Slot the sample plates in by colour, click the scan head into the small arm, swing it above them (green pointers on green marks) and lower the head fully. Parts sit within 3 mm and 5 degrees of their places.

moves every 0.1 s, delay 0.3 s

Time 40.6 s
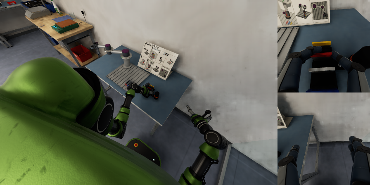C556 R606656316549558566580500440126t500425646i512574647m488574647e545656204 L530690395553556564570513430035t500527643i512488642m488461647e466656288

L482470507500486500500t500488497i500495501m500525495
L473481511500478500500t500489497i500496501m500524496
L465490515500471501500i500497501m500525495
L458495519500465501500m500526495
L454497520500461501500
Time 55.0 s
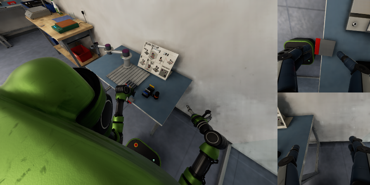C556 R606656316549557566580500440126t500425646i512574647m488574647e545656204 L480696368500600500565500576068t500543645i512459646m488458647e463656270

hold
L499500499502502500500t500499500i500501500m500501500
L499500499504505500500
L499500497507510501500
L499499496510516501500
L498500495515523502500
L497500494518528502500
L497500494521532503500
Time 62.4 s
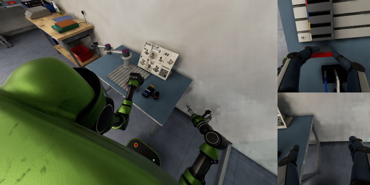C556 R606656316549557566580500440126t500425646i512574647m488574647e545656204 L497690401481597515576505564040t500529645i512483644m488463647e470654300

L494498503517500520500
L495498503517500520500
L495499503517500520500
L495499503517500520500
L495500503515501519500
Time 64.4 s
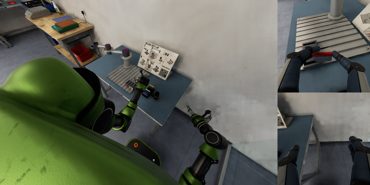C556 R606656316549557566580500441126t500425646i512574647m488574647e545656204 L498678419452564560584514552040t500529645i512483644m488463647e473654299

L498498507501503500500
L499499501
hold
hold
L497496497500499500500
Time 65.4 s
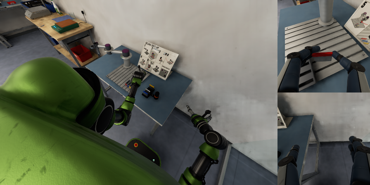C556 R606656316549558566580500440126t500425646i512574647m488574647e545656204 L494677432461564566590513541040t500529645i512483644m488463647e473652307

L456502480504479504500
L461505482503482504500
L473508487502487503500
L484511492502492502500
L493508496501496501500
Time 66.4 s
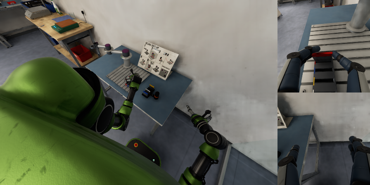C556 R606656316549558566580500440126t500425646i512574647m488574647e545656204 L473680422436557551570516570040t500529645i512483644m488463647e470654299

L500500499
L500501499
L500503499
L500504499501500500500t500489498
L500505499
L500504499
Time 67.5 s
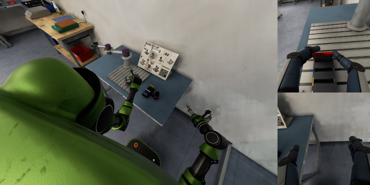C556 R606656316549557566580500440126t500425646i512574647m488574647e545656204 L473682422436557551570515570040t500530645i512483644m488464647e470654299

Lt500488497
L499500499t500486497i500501500m500522495
L499504499i500502499
L499509499t500485496m500523494
L500513499
L500514499
L500510499
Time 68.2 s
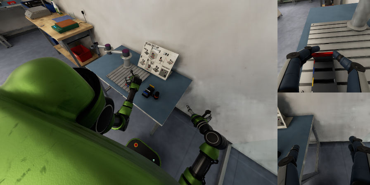C556 R606656316549557566580500440126t500425646i512574647m488574647e545656204 L472683422436557552570515570040t500531645i512482644m488464647e470654299

L500505499
hold
Lt500486497m500524494
Li500501500
Lm500525494
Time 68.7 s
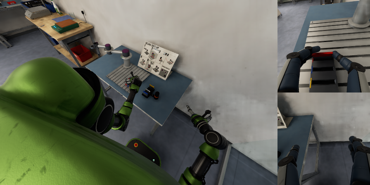C556 R606656316549557566580500440126t500425646i512574647m488574647e545656204 L472687423436557552570515570040t500530645i512483643m488464647e470654299

L500499499
hold
hold
hold
hold
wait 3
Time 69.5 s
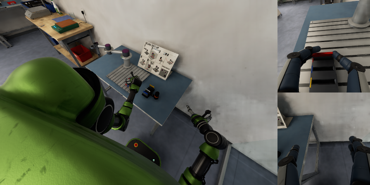C556 R606656316549557566580500440126t500425646i512574647m488574647e545656204 L473687422436557552570515570039t500530645i512484643m488464647e470654299

Lt500490498m500518497
Lt500497499m500505499
Lt500501500i500499500m500499500
Lt500502500i500497500m500498500
Lt500503500i500496500m500497500
Lt500504500i500494501m500496500
Lt500508500i500483502m500493500
Li500483503m500497500
Li500486502m500501500
Lm500505500
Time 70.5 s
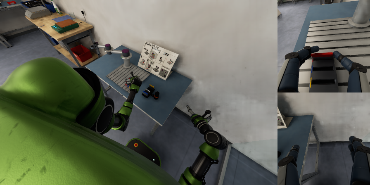C556 R606656316549557566580500440126t500425646i512574647m488574647e545656204 L473688422436557551570515570049t500534645i512479644m488459647e470654299

L500498499t500505500i500493500m500501499
L500494499i500494500
L500487499500501500500m500498500
L501478497500502500500
L504472494500505499500
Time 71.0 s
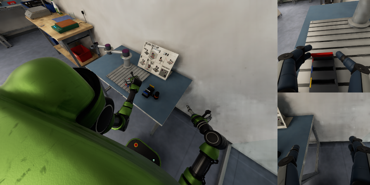C556 R606656316549557566580500440126t500425646i512574647m488574647e545656204 L473687422436557551570515570066t500542645i512460646m488459647e470654299

L510475488499511500500
L516483482499517500500
L524491475499525500500
L529496469499531499500
L534498465499536499500
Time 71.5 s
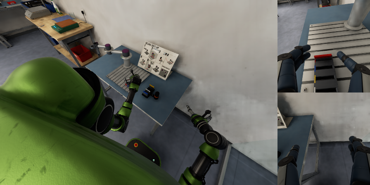C556 R606656316549557566580500440126t500425646i512574647m488574647e545656204 L474679420440557556575516565070t500544645i512457646m488457647e469655297

L536499463499539499500
L538499462499541499500
L538499462498542499500
L539499462498542499500
L539499462499542499500
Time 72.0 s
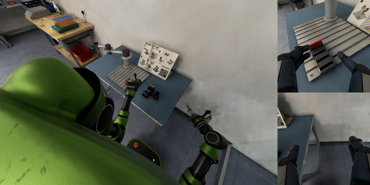C556 R606656316549557566580500440126t500425646i512574647m488574647e545656204 L488678409470559575595516526070t500544645i512457646m488457647e464657282

L539499462499542498500
L538499463498541498500
L536499466498539499500
L533500469498536499500
L527505475498530499500
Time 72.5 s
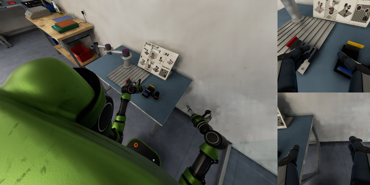C556 R606656316549557566580500440126t500425646i512574647m488574647e545656204 L504678394516560578594516469070t500544645i512457646m488457647e462657272

L521510480498523499500
L513515487499515500500
L507515493
L502511496500504500500
hold
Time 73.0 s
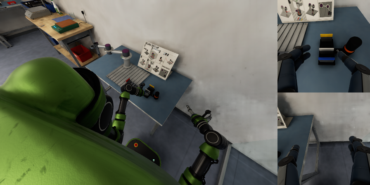C556 R606656316549558566580500440126t500425646i512574647m488574647e545656204 L517680382547562563573514432070t500544645i512457646m488457647e463657275

L500502499
hold
hold
hold
hold
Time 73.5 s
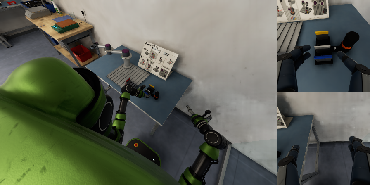C556 R606656316549557566580500440126t500425646i512574647m488574647e545656204 L518684381551562560569513429070t500544645i512457646m488457647e463657276

L499502499
L500506500
L500513500500499499500
L500517500
L500517500
L500514499t500495501i500504500m500504500
L500508499500500500500t500487501i500512500m500512500
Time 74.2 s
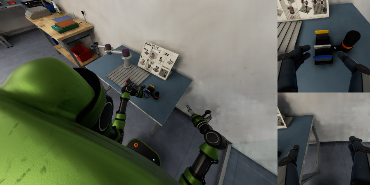C556 R606656316549557566580500440126t500425646i512574647m488574647e545656204 L518685382550562560569513429070t500544645i512457646m488457647e463657276

Lt500488500i500512500m500512500
Lt500489500i500512500m500512500
Lt500497499i500501500m500503499
Lt500488496i500506498m500512497
Lt500479492i500513496m500520495
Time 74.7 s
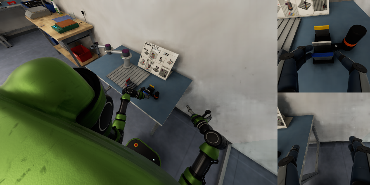C556 R606656316549557566580500440126t500425646i512574647m488574647e545656204 L518691382551561561570513429052t500534646i512466647m488464647e463657275

Lt500478493i500514496m500522495
L499498500t500476492i500514496m500529493
L499493500t500478493i500509498m500531493
L499486500t500479494
L498474500500499500500t500481494i500501500m500530493
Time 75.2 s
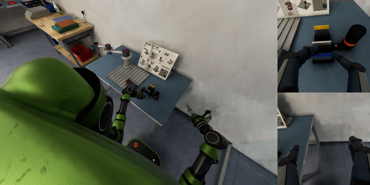C556 R606656316549558566580500440126t500425646i512574647m488574647e545656204 L518691382550561561569513429040t500528643i512480643m488462647e463657275

L497464502500497500500t500483495i500498501m500527494
L492463505500492500500t500485496i500496502m500526495
L488470510500486500500t500486497m500525496
L481481516500478500500t500487497i500497501m500525495
L476490521500471501500m500527494
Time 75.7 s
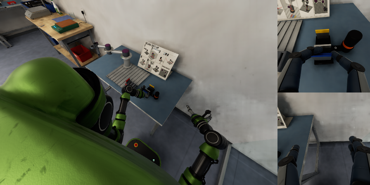C556 R606656316549557566580500440126t500425646i512574647m488574647e545656204 L518684382550562561570513430035t500527644i512488642m488461647e463657275

L471495525499465501500t500488497i500498501m500526495
L468497528499461501500m500525495
L467498529500460500500i500498500
L466498530500459501500t500488497m500524495
L467498531500459501500i500499500
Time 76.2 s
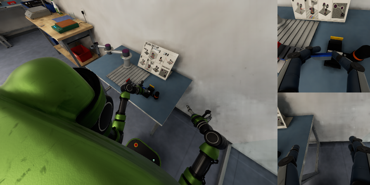C556 R606656316549557566580500440126t500425646i512574647m488574647e545656204 L510677389529563572588513454038t500528644i512484643m488461647e462657274

L467497532500459501500
L467497532500459501500
L467497532500459501500t500487497i500501500m500525495
L468497531500460501500
L470498530500462501500
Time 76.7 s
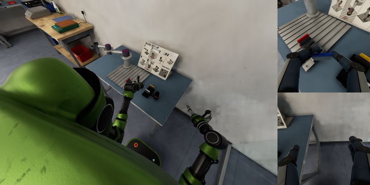C556 R606656316549557566580500440126t500425646i512574647m488574647e545656204 L496677402485564575599514508039t500528645i512482644m488462647e463657278

L473500526500467501500
L478503521500473501500
L485507514500482501500t500488497i500499500m500523495
L491510507500489501500
L496509502
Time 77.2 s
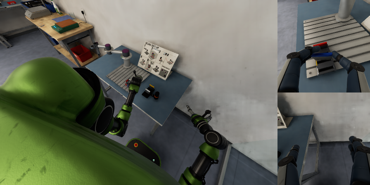C556 R606656316549558566580500440126t500425646i512574647m488574647e545656204 L482676414448564557581515557039t500528645i512483644m488462647e468656293

hold
hold
hold
hold
L500503500501500499500
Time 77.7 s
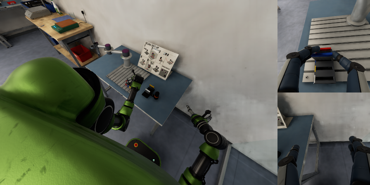C556 R606656316549557566580500440126t500425646i512574647m488574647e545656204 L478680418439564547570516570039t500528645i512482644m488462647e470654299

L500508500
L499514500
L499517500
L499517499
L500515499
